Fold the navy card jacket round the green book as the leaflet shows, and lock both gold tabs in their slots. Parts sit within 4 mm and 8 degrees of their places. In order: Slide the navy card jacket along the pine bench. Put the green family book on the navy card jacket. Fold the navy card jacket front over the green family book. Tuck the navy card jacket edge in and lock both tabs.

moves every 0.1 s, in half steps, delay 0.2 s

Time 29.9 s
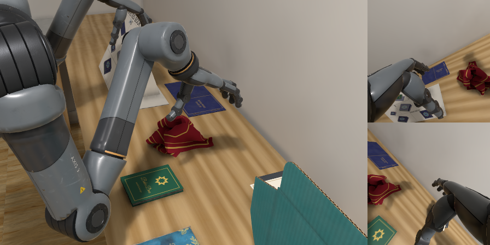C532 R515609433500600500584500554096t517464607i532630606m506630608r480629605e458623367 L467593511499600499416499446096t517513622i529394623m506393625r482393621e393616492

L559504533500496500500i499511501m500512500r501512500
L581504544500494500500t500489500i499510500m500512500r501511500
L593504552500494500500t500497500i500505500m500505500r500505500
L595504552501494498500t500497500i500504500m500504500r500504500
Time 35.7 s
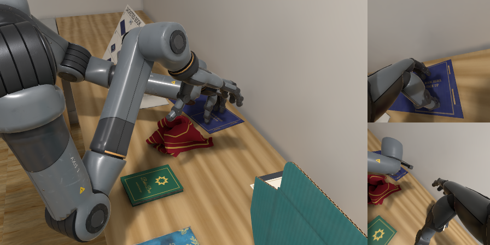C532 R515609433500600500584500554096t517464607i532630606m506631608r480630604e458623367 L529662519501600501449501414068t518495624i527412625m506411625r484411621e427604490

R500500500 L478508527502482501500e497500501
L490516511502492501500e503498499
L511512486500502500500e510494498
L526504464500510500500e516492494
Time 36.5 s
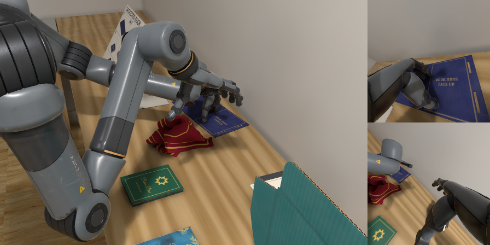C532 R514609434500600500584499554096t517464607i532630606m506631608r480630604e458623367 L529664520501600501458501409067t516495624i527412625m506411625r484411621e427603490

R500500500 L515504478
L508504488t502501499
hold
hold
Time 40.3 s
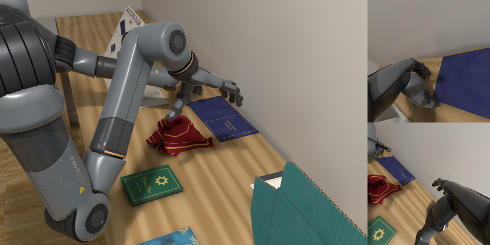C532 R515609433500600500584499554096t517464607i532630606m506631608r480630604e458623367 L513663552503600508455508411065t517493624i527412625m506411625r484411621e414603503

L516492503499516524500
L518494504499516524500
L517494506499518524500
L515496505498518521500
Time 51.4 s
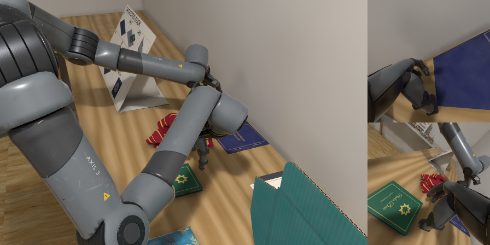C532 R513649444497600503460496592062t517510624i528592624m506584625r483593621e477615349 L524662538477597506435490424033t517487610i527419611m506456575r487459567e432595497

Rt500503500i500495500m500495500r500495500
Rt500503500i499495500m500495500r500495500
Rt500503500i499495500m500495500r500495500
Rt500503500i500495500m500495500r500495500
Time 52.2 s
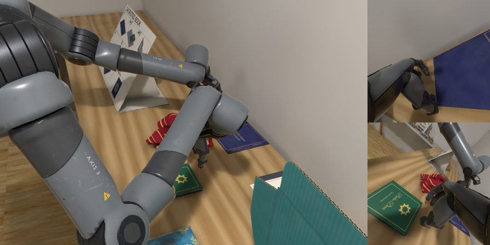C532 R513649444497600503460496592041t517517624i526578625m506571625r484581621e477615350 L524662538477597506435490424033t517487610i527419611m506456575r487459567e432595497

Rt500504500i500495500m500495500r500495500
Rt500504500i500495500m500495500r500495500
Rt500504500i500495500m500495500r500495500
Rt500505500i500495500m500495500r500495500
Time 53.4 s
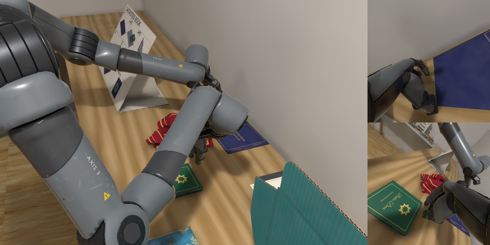C532 R513649444497600503460496592006t517533624i525560625m506552625r486562621e477615350 L524662538477597506435490424033t517487610i527419611m506456575r487459567e432595497

R493502497t500497500i500504500m500510500r500502500
R481506489500502500500t500490500i501511500m500516501r499509500
R465512481t500484500i502516500m500518500r499511500
R449518473500504500500t500483500i502517500m500517500r499513500
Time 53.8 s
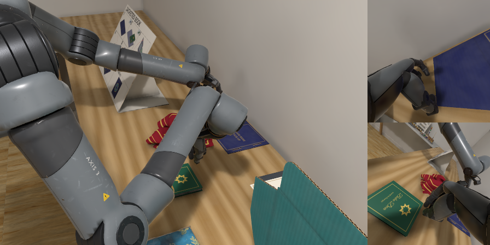C532 R512650443497600503460496592006t517535624i524558625m506557625r486559621e476615349 L524662538477597506435490424033t517487610i527419611m506456575r487459567e432595497

R441522469501506498500t500482500i502517500m500517500r499515500
R442522468t500482500i502517500m500517500r498519500
R449518473500504500500t500482500i502517500m500518500r499516501
R460512481t500482499i501515500m500518499r498517499
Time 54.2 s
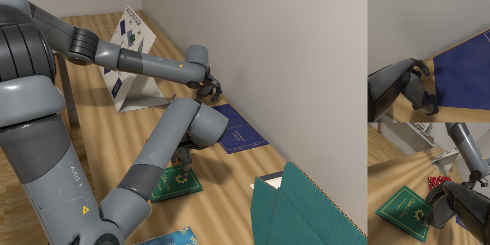C532 R501654438498600504463496593049t517514624i527580625m506580625r485577621e468616342 L524662538477597506435490424033t517487610i527419611m506456575r487459567e432595497

R475508488500502500500t500483498i501513500m500518499r499516499
Rt500483495i502517496m500517497r498520497
R496502498t500487495i501513495m500513497r499516497
Ri501508495
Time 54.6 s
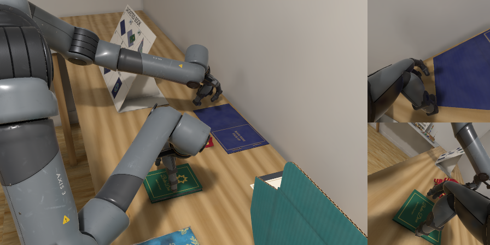C532 R494656434498600504465496594094t517491623i529601625m506603625r483600621e460616336 L524662538477597506435490424033t517487610i527419611m506456575r487459567e432595497

Ri501506497
Rm500501499
hold
hold
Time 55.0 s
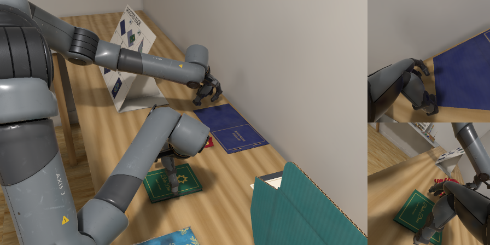C532 R494656434498600504465496594096t517481619i530612621m506613622r481613618e459616335 L524662538477597506435490424033t517487610i527419611m506456575r487459567e432595497

Re496510503 L500498500e498506504
R500498500e498518504 Le495516506
Re504524502 Le493524510
Re506528501 Le493528510
Re508534502 Le492532512
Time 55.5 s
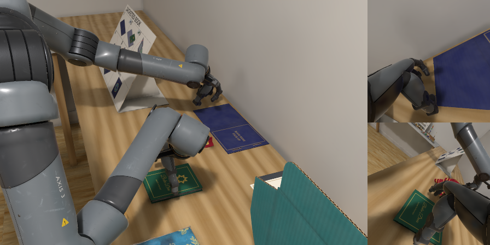C532 R494656434498600504465496594096t517481618i530612620m506613621r481613618e459618336 L524662538477597506435490424033t517487610i527419611m506456575r487459567e431597498

Re510536503 L500498500e494532513
Re510536503 Le495532511
Re510534503 Le496530509
R500500500e510530503 L500500500e497526507
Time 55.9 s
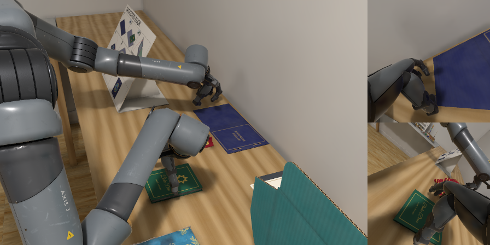C532 R494656434498600504465496594096t517481618i530612620m506613621r481613618e461627336 L524662538477597506435490424033t517487610i527419611m506456575r487459567e429605501

R500502500e507522503 Le499520506
Re505514503 L500502500
hold
L498500499
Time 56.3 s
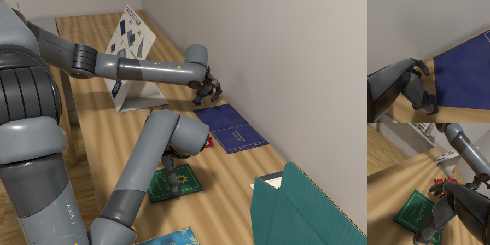C532 R494656434498600504465496594096t517481618i530612620m506613621r481613618e462631336 L524662538477597506435490424033t517487610i527419611m506456575r487459567e429609502

hold
hold
R500500500
R500502500
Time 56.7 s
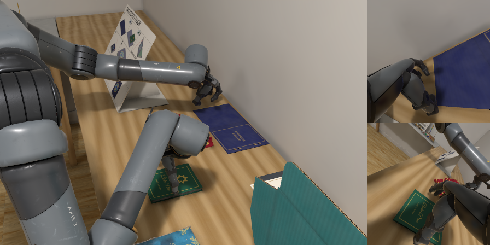C532 R494656434498600504465496594096t517481618i530612620m506613621r481613618e463632337 L524662538477597506435490424033t517487610i527419611m506456575r487459567e429610502

R496514503
R496528505502498501500
R496532503
R499528502
R500524500
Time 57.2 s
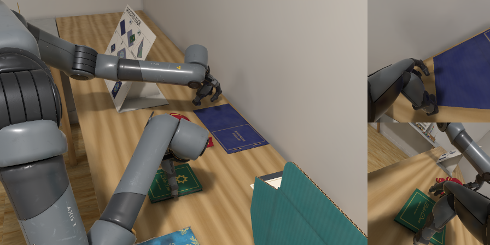C532 R493660434498600504464495593096t517481618i530612620m506613621r481613618e462632336 L524662538477597506435490424033t517487610i527419611m506456575r487459567e429610502

R500522500
R500514496
R503508490
R504508487
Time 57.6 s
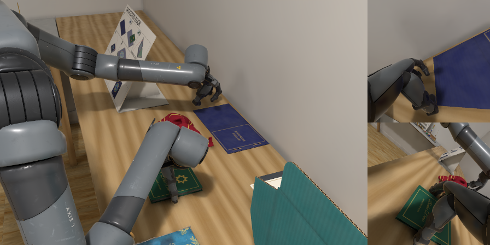C532 R493665435498600504464495593096t517480618i530612620m506613621r481613618e461632336 L524662538477597506435490424033t517487610i527419611m506456575r487459567e429610502

R507508486t500501500
hold
Ri500499500
Rt501500501
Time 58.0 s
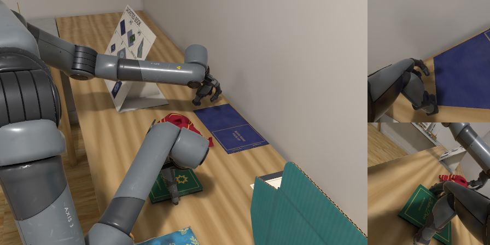C532 R494665433498600503464496593096t517481618i530613620m506613621r481613618e461632335 L524662538477597506435490424033t517487610i527419611m506456575r487459567e429610502

hold
Rt501501501m500498501r500496502
R503506495t500506503m500495503r501494503
R502506492r501494502
R502506492t500506503m500495502r500499500
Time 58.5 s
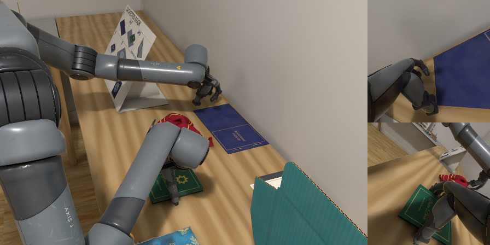C532 R494665433498600503464496593096t517481619i530612620m506613621r482612619e461632335 L524662538477597506435490424033t517487610i527419611m506456575r487459567e429610502

R503506493m500494501
Rt501502501m500499500
R503506495t500511503i500495502m500497501r500499500
Rt500520504i499490503m500494501r500498501
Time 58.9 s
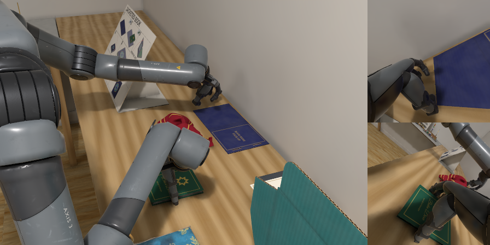C532 R494664432498600503464496593096t516485621i530612620m506609624r482609620e461631334 L524662538477597506435490424033t517487610i527419611m506456575r487459567e429610502

Rt500527505i499487504m500490502r500497501
Ri500489503m500490501r500496501
Ri500490503r500496501
Ri500490503
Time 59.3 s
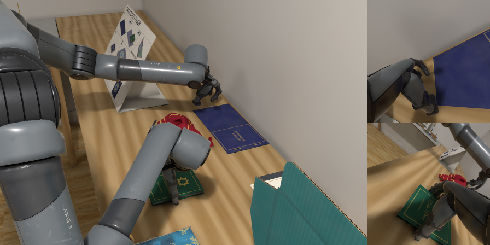C532 R495664431498600503465497593096t516488622i529609621m506608624r482609620e461631334 L524662538477597506435490424033t517487610i527419611m506456575r487459567e429610502

R501506498i500490503r500497501
R501494498i500490503
R501482498501500503500
R500476500
R499478502
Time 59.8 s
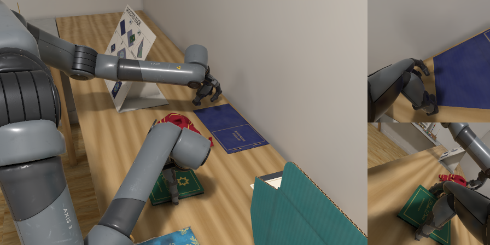C532 R495663431498600503464496593096t516488622i529609621m506609624r482609620e461631334 L524662538477597506435490424033t517487610i527419611m506456575r487459567e429610502

R500484500e497502505
R500490500
hold
hold
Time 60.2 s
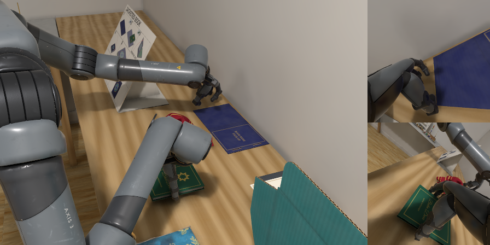C532 R495659431497600503465496593096t516488622i529609621m506609624r482609620e462631334 L524662538477597506435490424033t517487610i527419611m506456575r487459567e429610502

R500500500 L500500500
hold
R502500501
R514498507
R532498517
R551498527
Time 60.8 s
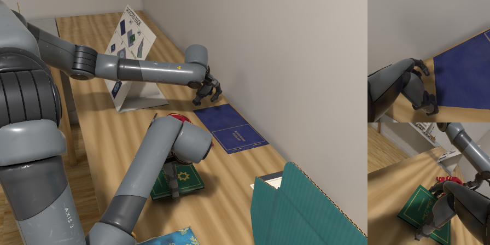C532 R495659431497600504465496593096t516488622i529609621m506609624r482609620e461631335 L524662538477597506435490424033t517487610i527419611m506456575r487459567e429609502

R568498535
R577496539
R580496541
R581496544501498498500e555490560
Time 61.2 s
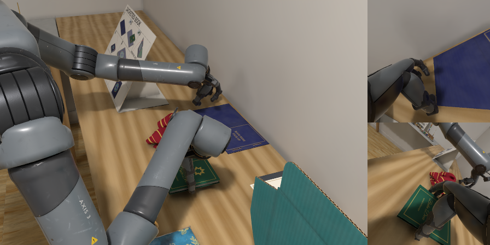C532 R507659438497600503464496593096t516488622i529609621m506609624r482609620e470631341 L524662538477597506435490424033t517487610i527419611m506456575r487459567e429609502

R581496544t500524504i500490503r500495501
R581496544
R581496544
R578496546t500523504i500489503m500490502r500496501
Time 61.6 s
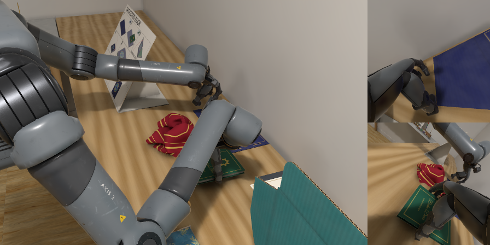C532 R525658447497600503463496593096t516488622i529609621m506609624r482609620e483629354 L524662538477597506435490424033t517487610i527419611m506456575r487459567e429610502

R573496551
R564498560
R554498568
R535500575501498498500i500490503r500496501
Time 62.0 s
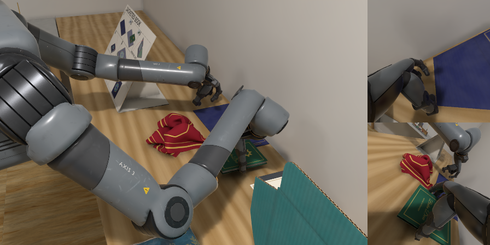C532 R542658457497600503464496593096t516488622i529609621m506609624r482609620e495622367 L524662538477597506435490424033t517487610i527419611m506456575r487459567e429610502

R516500581
R499502584
R489502582
R485510568
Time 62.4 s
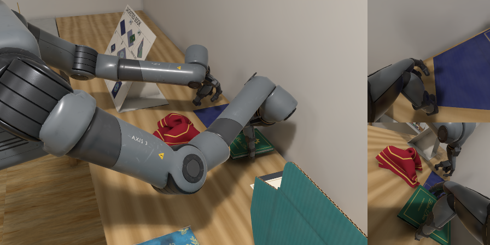C532 R549658473497600503463496593096t516488622i529609621m506609624r482609620e501613384 L524662538477597506435490424033t517487610i527419611m506456575r487459567e429610502

R485516555
R486518538
R490516524
R494510513
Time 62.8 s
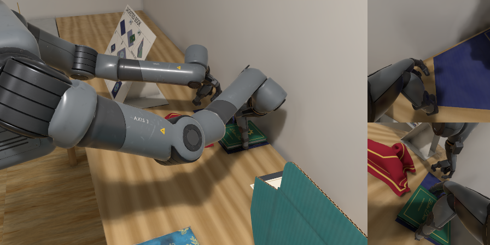C532 R546660487497600503463496593096t516488622i529609621m506609624r482609620e501606398 L524662538477597506435490424033t517487610i527419611m506456575r487459567e429610502

hold
R499500502i500490503m500489501r500496502
Ri500490503r500496502
Ri500490503r500495502
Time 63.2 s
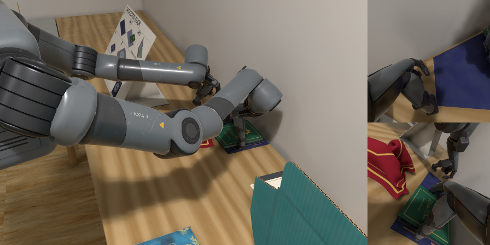C532 R545662490497600504463496593096t516488622i529609621m506609624r482609620e500604402 L524662538477597506435490424033t517487610i527419611m506456575r487459567e429610502

Rt501522504i500490503r500493502
R501498498i500490503r500493502
R503498499498500499500i500490503r500494502
R506498501496498498500t500523504i500490503r500494502
R505500503i500490503r500494502
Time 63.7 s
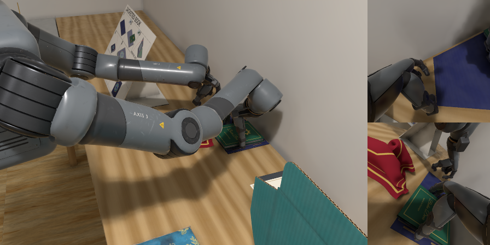C532 R546662490498600503463496593096t517488622i529609621m506608624r482608621e500604402 L524662538477597506435490424033t517487610i527419611m506456575r487459567e429610502

R504502502498498499500i500490503r500493502
Ri500490503r500493502
Ri500490503r500493502
Ri501490503r500493502
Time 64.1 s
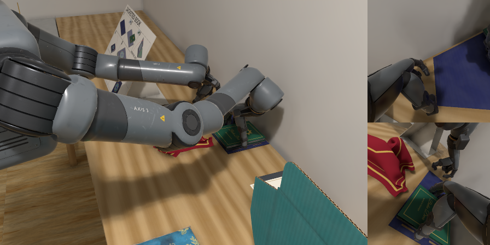C532 R547663490498600502462498592096t517488622i529609621m506608624r482608621e500601404 L524662538477597506435490424033t517487610i527419611m506456575r487459567e429610502

Rt499523504i501490503r500493502
Rt499517503i500493502m500492501r500495501
Rt500506502i500498501m500497501r500498501
Rt501500500i500501500m500501500r500501500
Rt501500500i500502499m500502499r500502499
Rt500499500i500502499r500502499
Rt500498499i500502498m500502498r500503498
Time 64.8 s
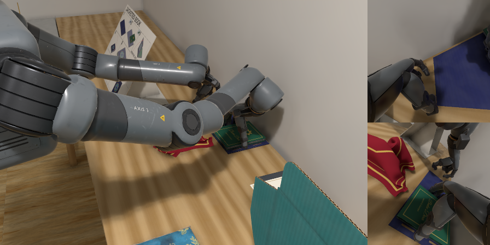C532 R547663490498600502462498592096t517486621i530610621m506610624r482609620e500601404 L524662538477597506435490424033t517487610i527419611m506456575r487459567e429610502

Rt500495498i501506496m500505496r499505497
Rt500490494i501509494m500508495r499506496
Rt500492496i501507496m500505498r500504497
Rt500497498i500502499m500501500
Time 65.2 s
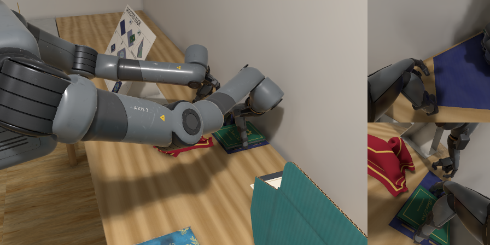C532 R547663490498600501462498592096t517482620i530615618m506613621r481613618e500601404 L524662538477597506435490424033t517487610i527419611m506456575r487459567e429610502

Ri500498502
Ri500497502
Rt500501500i500496503
hold
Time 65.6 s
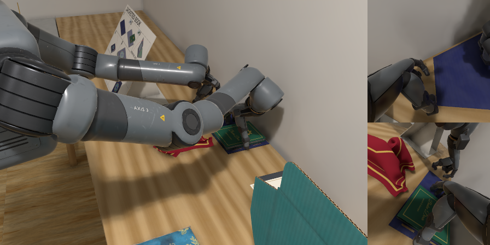C532 R547663490498600501462498592096t517477617i530618616m506616620r481616616e500601404 L524662538477597506435490424033t517487610i527419611m506456575r487459567e429610502

hold
R500498500
R500494500
R501478498
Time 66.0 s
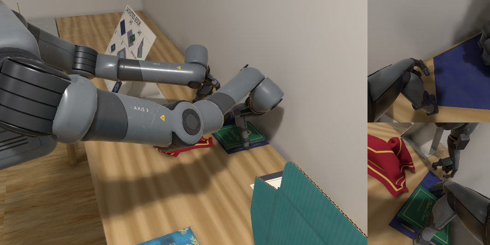C532 R547663490498600501462498592096t517478617i530615619m506616620r481616616e500601404 L524662538477597506435490424033t517487610i527419611m506456575r487459567e429610502

R503464493
R520470463499504497500
R535484432495510496500
R544494410495512497500
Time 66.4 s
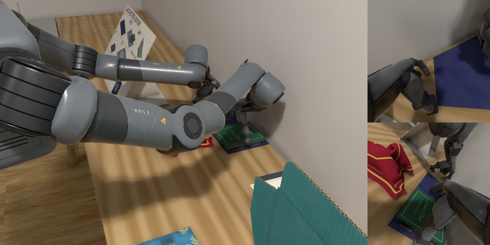C532 R547657489499600501462498592096t517478617i530615619m506616620r481616616e501602402 L524662538477597506435490424033t517487610i527419611m506456575r487459567e429610502

R547496407495512497500
R545500411495510497500
R540502422495510497500
R524516450
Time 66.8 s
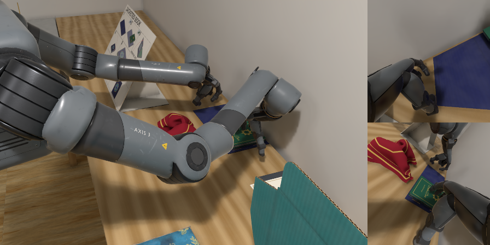C532 R557656470502600498470503595096t517478617i530615619m506616620r481616616e503609388 L524662538477597506435490424033t517487610i527419611m506456575r487459567e429610502

R511528477498502499500
R503532495
R499526502498500499500 L499502502
R497520501 L497510501500502500500
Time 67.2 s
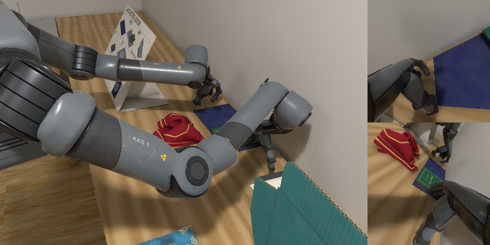C532 R561660460503600496474505596096t517478617i530615619m506616620r481616616e504611380 L524662538477597506435490424033t517487610i527419611m506456575r487459567e429610502

R500516500 L496520500500504500500
R500514500 L497524501500504500500
R500516500 L499522502
L501516503
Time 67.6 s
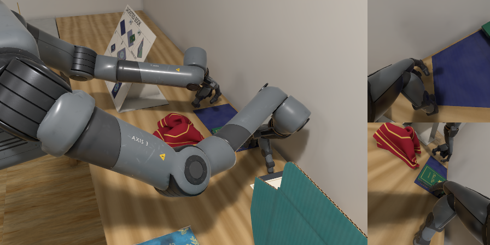C532 R561663461503600496474504596096t517478617i530615619m506616619r481616616e503611381 L523665538477597507434490426033t517487610i527419611m506456575r487459567e429610502

L502508501
R500514500 Li500500501
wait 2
L504506495
Rm500500502 L507506490
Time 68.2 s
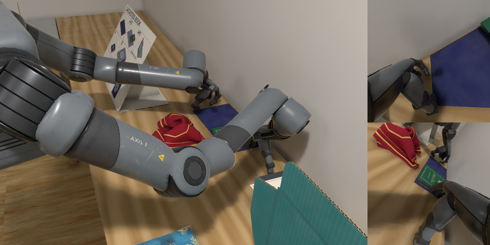C532 R561663461503600498474503596096t517478617i530615619m506616619r481616616e503612381 L523666538478597507434490426033t517487610i527420611m506456575r487459567e428611502

L507506486i500499501
L506504487
L506492492i500499501
L506478492
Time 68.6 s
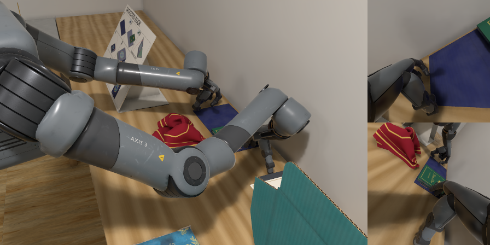C532 R561663461503600498473503596096t517478617i530615619m506616620r481616616e503612381 L524666536478597507434490426033t517487610i527420611m506456575r487459567e429611501

L509460491498504499500
L508446488496508498500i500502500
Rm500502500 L510440485495516497500
L511442483492522498500i500503499
